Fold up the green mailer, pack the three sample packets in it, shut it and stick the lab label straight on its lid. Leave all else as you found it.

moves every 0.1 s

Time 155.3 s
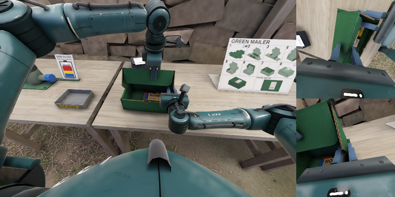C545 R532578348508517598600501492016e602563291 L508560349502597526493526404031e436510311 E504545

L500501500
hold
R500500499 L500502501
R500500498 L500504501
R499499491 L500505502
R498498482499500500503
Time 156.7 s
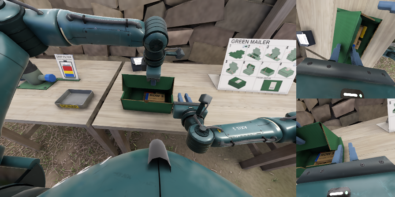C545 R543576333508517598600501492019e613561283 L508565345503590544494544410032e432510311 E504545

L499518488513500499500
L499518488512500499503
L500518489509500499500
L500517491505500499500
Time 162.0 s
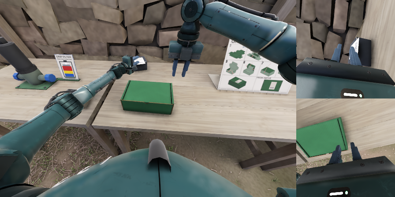C546 R536558346500600500599500489031e592522300 L482574425551500586499600500026e427568308 E504545

hold
hold
R500500500
hold
hold
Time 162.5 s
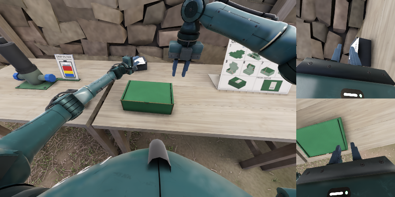C545 R536558346500600500599500488031e592522300 L482574425551500586500600500026e428569308 E504545

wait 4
L501500500
L502500499 B501501500
L504500497 B502504500
L505501496 B503506500
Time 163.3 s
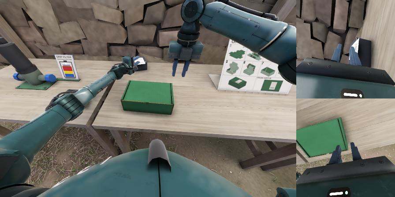C545 R536558346500600500599500488031e592522300 L483574424551500586500600500026e428569307 E504545

L506501495 B505508500
L509500494 B506510500
R500500500 L511501493 B506511500
L511501492 B507512500
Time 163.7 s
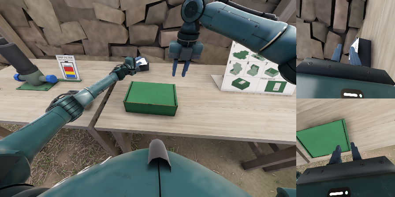C546 R536558345500600500599500488031e592522300 L487574422551500586500600500026e428571306 E504545

L512499492 B508513500
L512500492 B508513501
L512501491 B507513501
L512500491 B507513500
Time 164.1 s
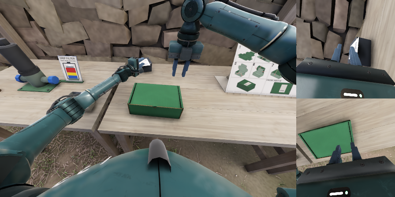C546 R536558345500600500599500488031e592522300 L492574418551500586500600500026e428572305 E504545

L511499493 B507512500
L510500494 B506510500
L509500494 B505508500
L507499495 B504507500
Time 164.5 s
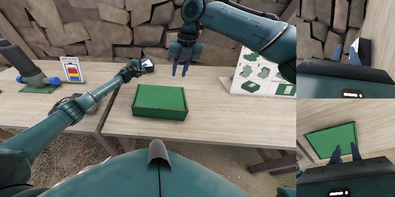C545 R536558345500600500599500488031e592522300 L497574415551500586500600500026e428574305 E504545

L505500497 B503505500
hold
hold
hold
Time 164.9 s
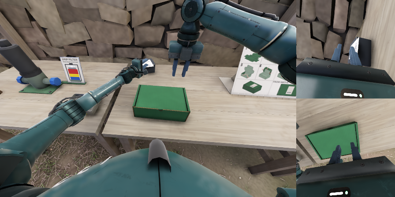C545 R536558345500600500599500488031e592522300 L498574415551500586500600500026e429574305 E504545

hold
hold
L500500500
Le498496502
hold
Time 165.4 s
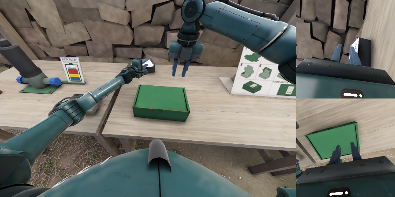C545 R536558345500600500599500488031e592522300 L498574415551500586500600500026e428574305 E504545

L500500500e496492503
Le495490504
hold
Le496489504
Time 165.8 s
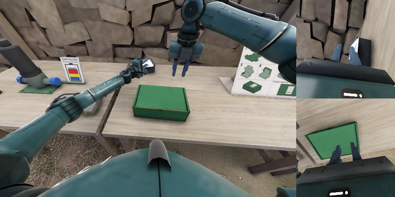C545 R536558345500600500599500488031e592522300 L498574415551500586500600500026e427571306 E504545

Le495484506
L499500500e495484506
L500502500499500500500e496484506
Le498487505
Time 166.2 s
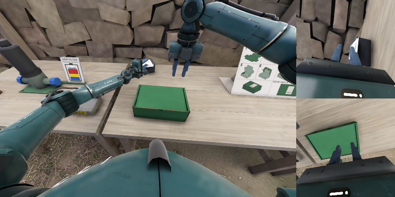C545 R536558345500600500599500488031e592522300 L498574415551500586500600500026e425564309 E504545

L500500500
hold
hold
hold
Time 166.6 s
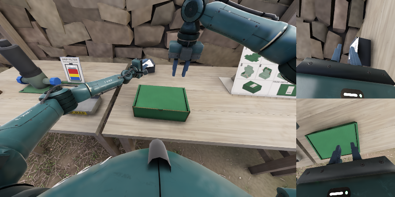C545 R536558345500600500599500488031e592522300 L498574415551500586500600500026e425562309 E504545

L499512501
L498522504e511523494
L501524509500499500500e520523495
L505517513e526511501
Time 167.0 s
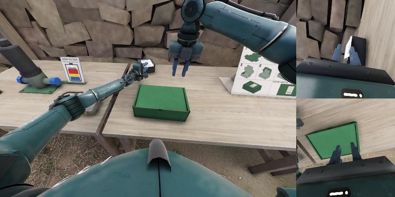C545 R536557346500600500599500488031e592522301 L499581417551499586500600501024e429570308 E504545

L505512516e525497506
L506513519499499501476
L505512516
L502510509498499501500
